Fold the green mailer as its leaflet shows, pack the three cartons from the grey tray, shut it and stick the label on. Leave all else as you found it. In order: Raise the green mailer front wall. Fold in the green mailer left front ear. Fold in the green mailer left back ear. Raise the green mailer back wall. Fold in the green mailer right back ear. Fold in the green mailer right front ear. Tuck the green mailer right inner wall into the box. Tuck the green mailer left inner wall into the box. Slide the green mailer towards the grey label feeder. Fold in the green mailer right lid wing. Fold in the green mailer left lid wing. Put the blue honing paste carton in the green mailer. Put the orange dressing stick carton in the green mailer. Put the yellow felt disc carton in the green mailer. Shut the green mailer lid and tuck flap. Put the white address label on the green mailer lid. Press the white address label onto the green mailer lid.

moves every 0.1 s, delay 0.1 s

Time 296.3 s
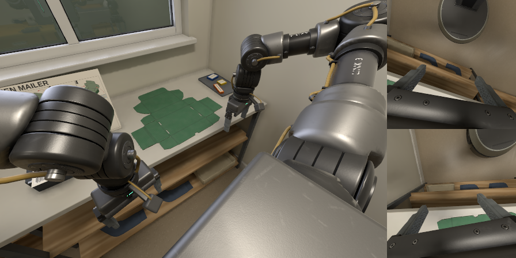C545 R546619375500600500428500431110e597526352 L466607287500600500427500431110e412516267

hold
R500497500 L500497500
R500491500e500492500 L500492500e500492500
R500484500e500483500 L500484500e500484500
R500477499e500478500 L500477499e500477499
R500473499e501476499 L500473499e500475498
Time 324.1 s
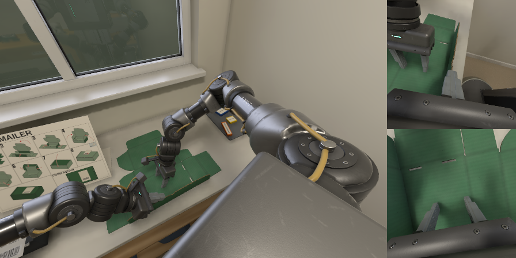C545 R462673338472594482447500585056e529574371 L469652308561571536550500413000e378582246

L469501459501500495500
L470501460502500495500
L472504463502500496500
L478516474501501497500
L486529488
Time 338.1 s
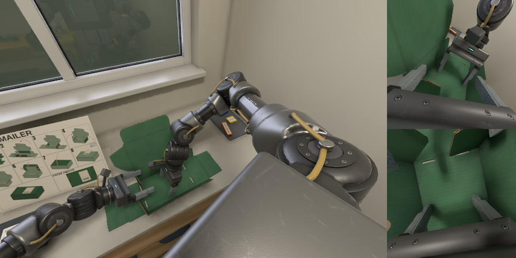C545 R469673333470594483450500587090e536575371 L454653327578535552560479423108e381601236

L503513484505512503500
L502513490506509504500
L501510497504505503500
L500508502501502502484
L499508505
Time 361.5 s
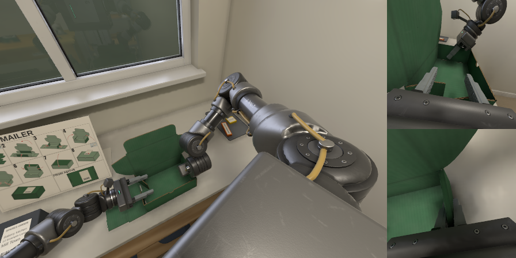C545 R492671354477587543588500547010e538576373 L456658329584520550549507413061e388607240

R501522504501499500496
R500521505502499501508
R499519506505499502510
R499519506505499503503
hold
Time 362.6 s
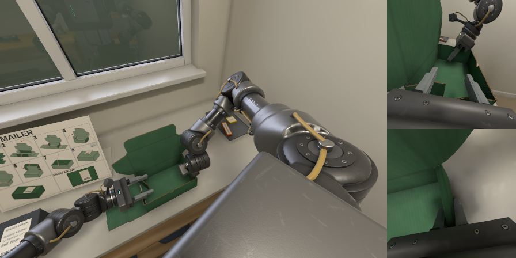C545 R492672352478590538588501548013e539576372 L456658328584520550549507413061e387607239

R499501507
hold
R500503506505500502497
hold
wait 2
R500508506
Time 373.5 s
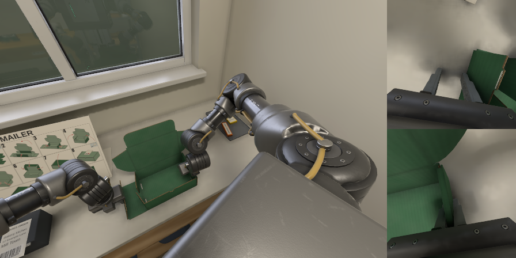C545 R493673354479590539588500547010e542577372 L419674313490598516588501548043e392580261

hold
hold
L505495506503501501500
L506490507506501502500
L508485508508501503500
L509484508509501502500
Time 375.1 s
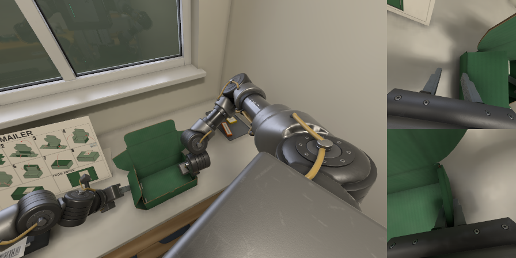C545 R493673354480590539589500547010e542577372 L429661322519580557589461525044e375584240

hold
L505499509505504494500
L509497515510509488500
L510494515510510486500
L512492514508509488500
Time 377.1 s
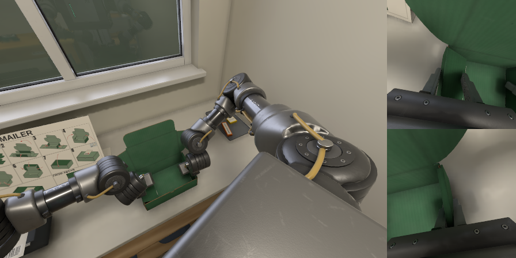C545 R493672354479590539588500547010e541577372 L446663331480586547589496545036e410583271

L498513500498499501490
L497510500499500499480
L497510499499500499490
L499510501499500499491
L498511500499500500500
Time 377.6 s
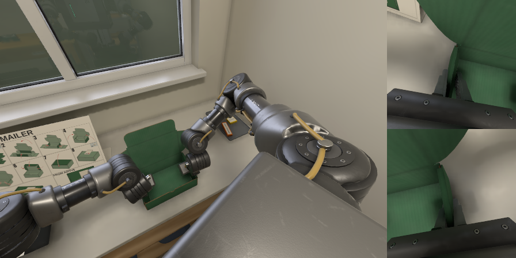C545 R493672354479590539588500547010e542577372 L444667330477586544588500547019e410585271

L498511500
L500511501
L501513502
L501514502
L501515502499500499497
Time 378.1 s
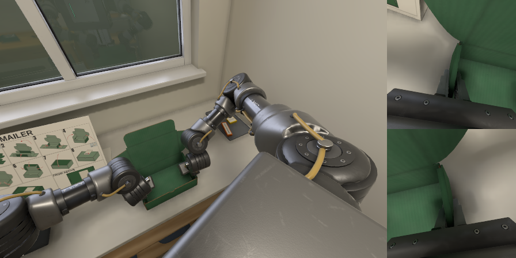C545 R493672354479590539588500547010e542577372 L443669330476586545588501547012e410586270

L501518502
L501520502
L501521503
L501521504
hold
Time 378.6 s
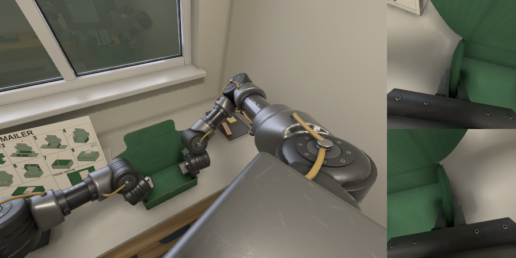C545 R493672355479590539588499547010e542577372 L443672330478588541588500548010e410587270

hold
L500517505
hold
L500516505504501502496
hold
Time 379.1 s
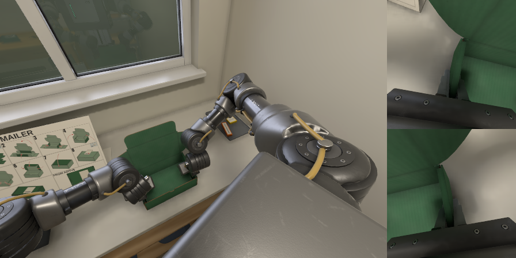C545 R493672355479590539588500547010e541577372 L443672329478589540588500548010e410587270

L500516506505501503497
L500516506505501503495
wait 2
R497507502 L500509505506501503513
R498504502 L500503504506501503517
L500501504
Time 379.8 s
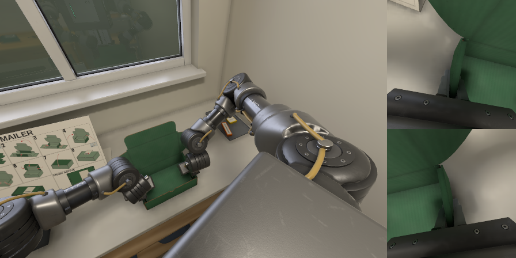C545 R493672354479590539588500547010e542576372 L443672329478589539588500548009e410587270

R498504502 L500498503
L501491498504501502500
L503481493
L504467488e495476506
L503460483501499500504e497457512
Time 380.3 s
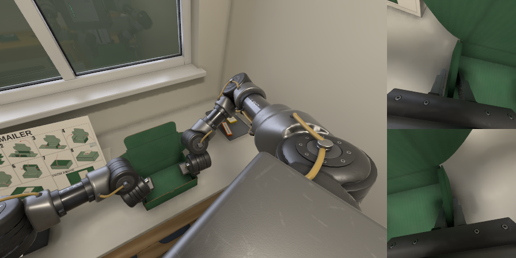C545 R493671353478589540588500548010e542576371 L444665326478587544589500546026e408582270

R493505501505498502500 L492466476499498498500e488449507
R487505500505497502500 L479478468498497497505e477451498
R479505500505496503500 L468488464497496495500e469457488
R474505500504497503500 L463493462497496494504e462470478
R471506499504497503500e477507496 L462494462497496494500e456481470
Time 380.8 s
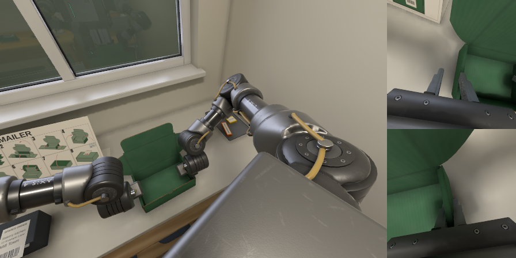C545 R488672353476589540585499552010e536577371 L436652311480589542587496550039e395560267

R469505499504496503500e475506495 L464494462497496494505e454489463
R466505499504496503500 L464494463497496494500e455493458
R465505500504496503500 L464494463498496494505e457493453
R464505499504496504500 L464494463498497494500
R463505498504496504500 L465494462498497494504
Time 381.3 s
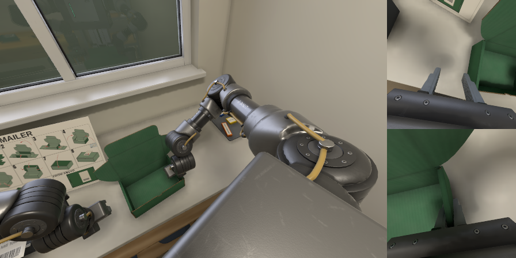C545 R473672351473589537581500559010e524577369 L417648291487592538582489556049e372556244

R463506498504496503500 L466494464497496494500
R462506498504495503500 L465494464497496494504
R464506498503495503500 L466494466498497494500
R464506498503495504500 L468494468498497494503e479494438
R466506498503496504500 L474495473498497495500e488495449
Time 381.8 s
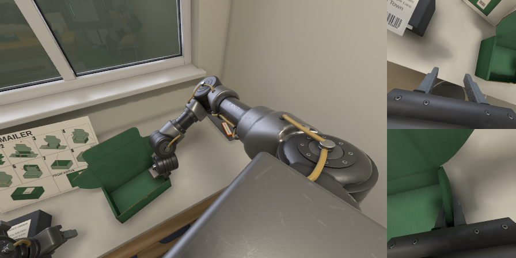C545 R456672350469589535574500567010e513577366 L400644272495594534577482561060e357553212

R468506498503496503500e479504491 L480497479499498497500e492496460
R470506498503496503500 L489499489499499498500
R473506498503497504500
R478506499503497504500
R482506500503498503512 L499501502
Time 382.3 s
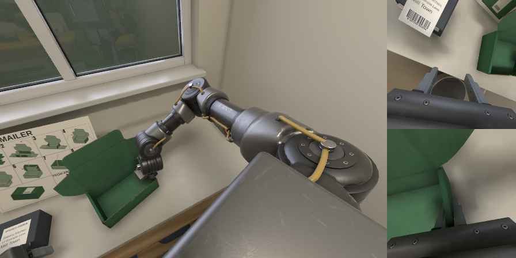C545 R442672348466588533569500572010e504577362 L393643265498595532575480563060e355552202

R488505501503499503500
R493503501503500503512
R497502502
R498500501
R502491499
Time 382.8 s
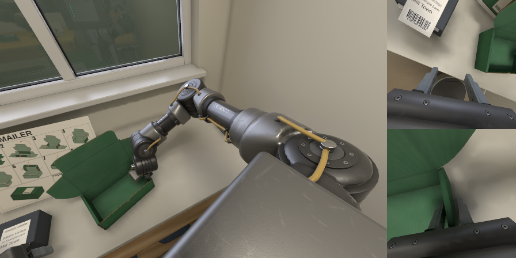C545 R439671347465588533568499573026e503576361 L393643264498595532575480563060e355552201

R507479495
R511465492
R516458491500500501507e503471508
R526459494497500500500e514468512
R535466501493500499515
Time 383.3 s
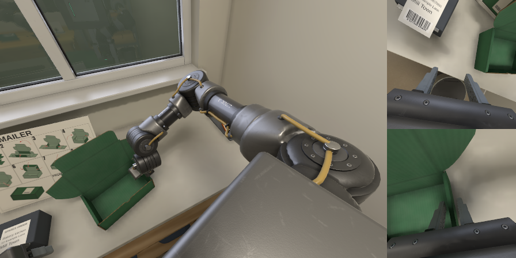C545 R444656344463587534568500573026e506565365 L393643264498595532575480563060e356552201

R542471506491500498500
R545475508489500498508
R547477508489499498500
R546476508489499498507
R544477508489499498500
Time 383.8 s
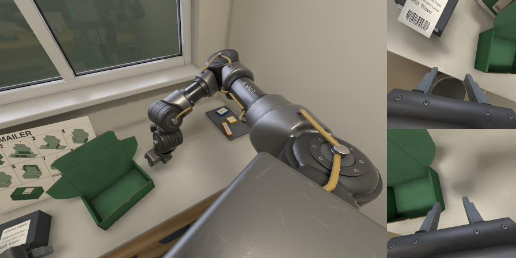C545 R466642346465592518568511573055e536555373 L393643264498595532575480563060e355552201

R539479507490499498504
R532483506492500498500
R524487504494500499500e536489496 L500500500
R513494502
hold
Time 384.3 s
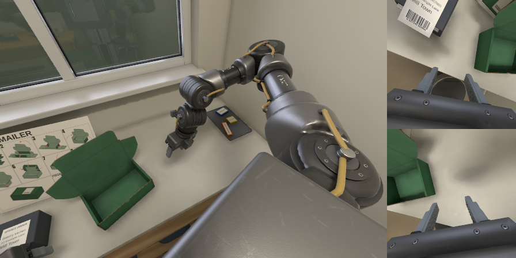C545 R483632350467594505567520571060e559549372 L393642264498595532575480563060e355552201

hold
hold
hold
R501500500
R502500499 L501499498
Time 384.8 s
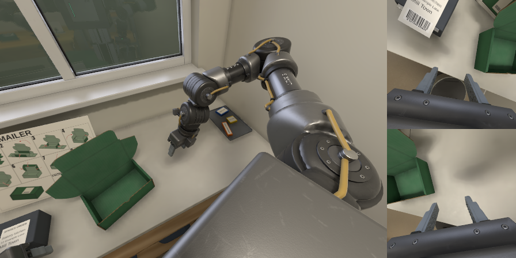C545 R484632350467594505567520571060e559549372 L393642264498595532575480563060e356551201

hold
hold
hold
B500500502
B499500507
B497500516
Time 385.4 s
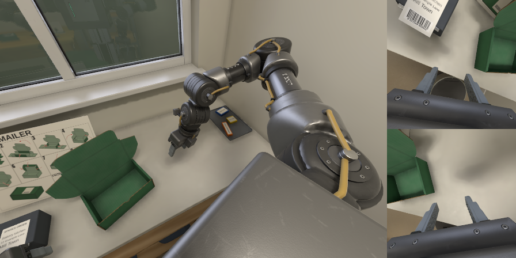C545 R484632349467594505567520571060e558549372 L393642264498595532575480563060e356551200

R500499499 B495500527
L500500498 B494500536
R499499499 B493500544
B491500551
L499500499 B490499558
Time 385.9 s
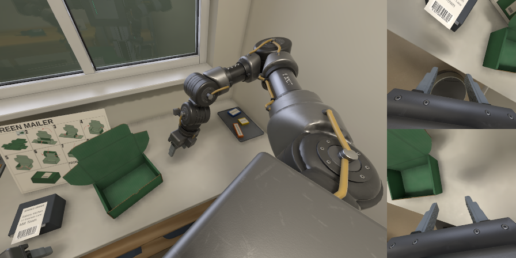C545 R484632350467594505567520571060e559549372 L393642264498595532575480563060e356551201

R500500499 B489499565
B488499570
B487499575
B487499578
B486499580
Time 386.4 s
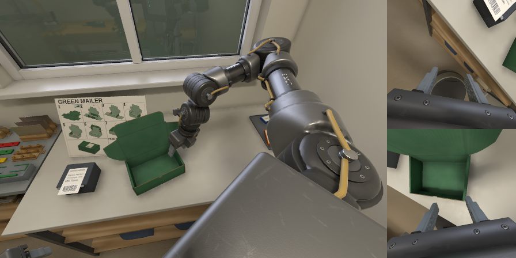C545 R484632349467594505567520571060e555549373 L393642264498595532575480563060e357551195

R500500500 B486499582
B486499582
B486499580
L500500499500499500500 B486499578
B487499577
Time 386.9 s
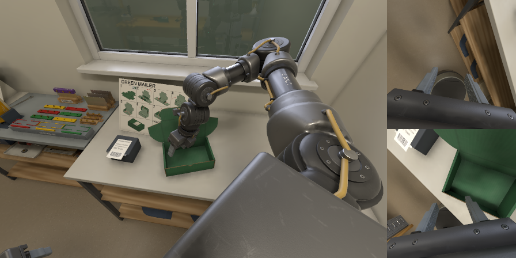C545 R484632349467594505567520571060e559549372 L393642264498595532574480564060e356551200

B488499571
L501500501 B488499568
B489499561
B491499554
R501500501 B492499546
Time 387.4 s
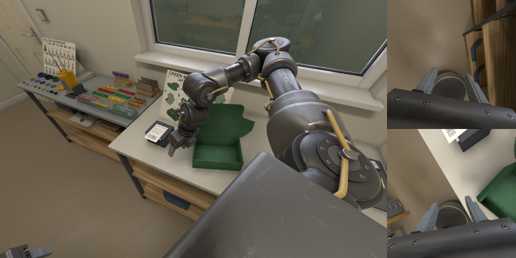C545 R484632349468594505567520571060e556549373 L393642264498595532574480564060e356551197

R501500501 L500500501 B494499538
B495499530
R501500500 L500500501 B496500521
L500500501500501500500 B498500512
R502500501 L501500501 B497500503
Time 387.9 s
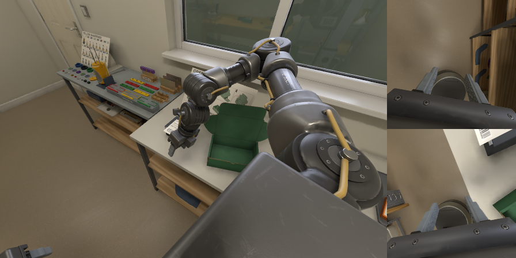C545 R484632350467594505567520571060e559549373 L393642264498595532575480564060e356552201

B488500492
L501499501 B473500479
B458501466
R506497495 L505496497 B449502458
B445502456
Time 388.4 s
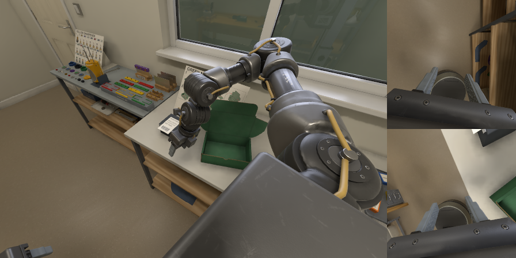C545 R485632349468595504568520571060e565549368 L393642264499595532575480563060e359551200

R502499499 L502499499 B448502460
B456501466
B469501476
B486500489
L497502501 B500500492
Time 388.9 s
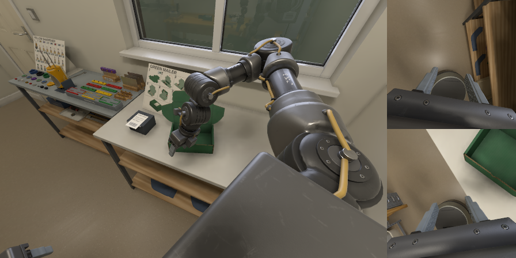C545 R484632350467594505567520571060e559549373 L393642265498595532575480563060e355552202

R496502502499500499500 L497502502 B511500486
B520500472
R500501502 B527499460
L501500502 B534499448
B539498439
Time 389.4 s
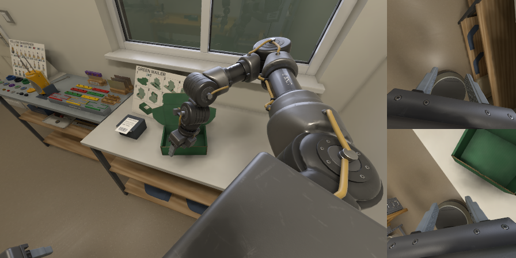C545 R484632350468595505568520571060e561549373 L393642264498595532575480563060e354552206

R501501501 L500500502 B544498431
B547497427
B548497425
R501500501 L501500501 B547497427
B544497431
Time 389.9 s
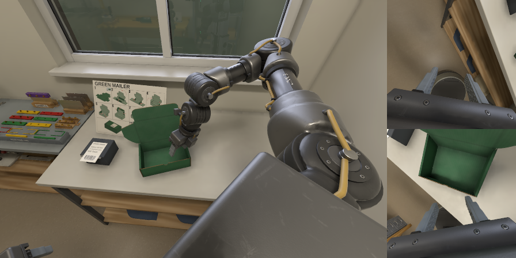C545 R485632349468595504568520571060e560549372 L393642264498595532575480563060e356551200

B541498434
B535498444
B530499453
R500499499 B522499465
R500499498 L501499498 B513499479
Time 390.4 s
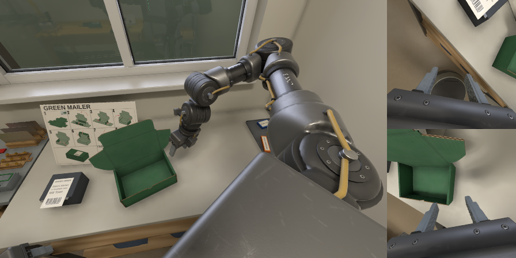C545 R485632349468595504568520571060e560549371 L393642264498595532575480563060e356551200

hold
R500498497 L501499496
L500499497
hold
hold
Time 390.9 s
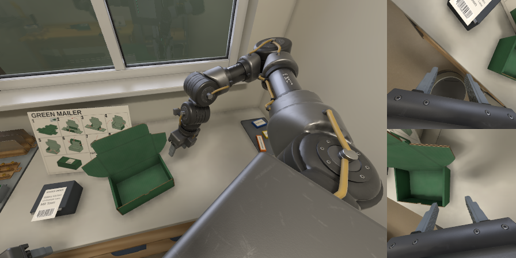C545 R484632350468595504568520571060e559549373 L393642264498595532575480563060e355552201

hold
hold
hold
hold
hold
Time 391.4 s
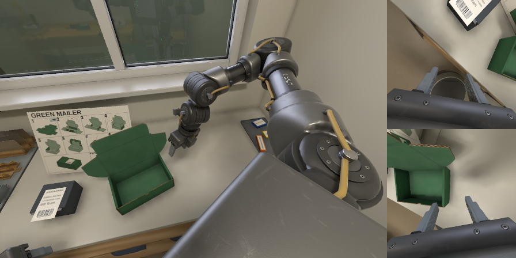C545 R484632350468595504568520571060e559549372 L393642264498595532575480563060e355552201

R500501501500498501497 L501500502500500500497
R499502504502490503500 L507501512501501502500
R498504507503482507500 L513502523501502504500
R498506509504477509496 L519503534502502507495
R499506511504476509492 L522503542502502508490
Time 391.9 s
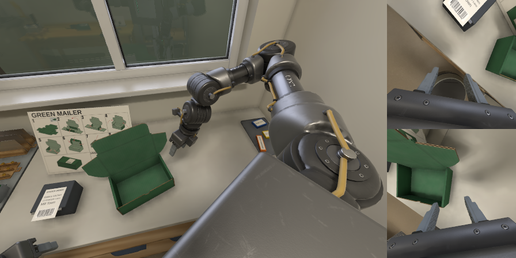C545 R484633352462592501553521582053e568553371 L397643271495594533577482562052e358552214

R498506511505476509500 L524503544502503508500
R496505510505475510500 L524503544502503508494e529499564
R495504511505475510500 L524503543503503508500e532499560
R495504515504475510500 L524503544503503508495e535499556
R493503520504475509500 L524503544503503508500e537501550
